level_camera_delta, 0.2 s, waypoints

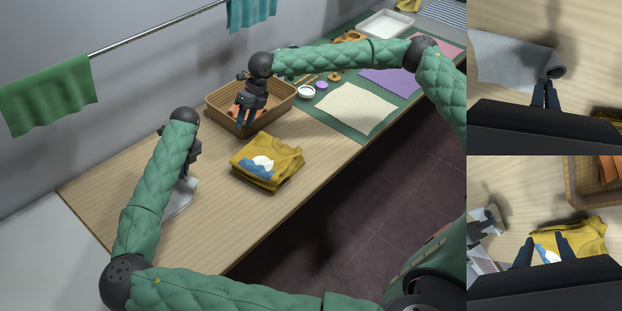R 51 877 1008, -24 94 -24, 66 34 67, 43. L -147 961 858, -10 99 -10, 70 14 70, 4. Base. Camera 1027, 1 71 70, 100 -2 0

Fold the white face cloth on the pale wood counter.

R500500500 L488486488507500493496 B500500500
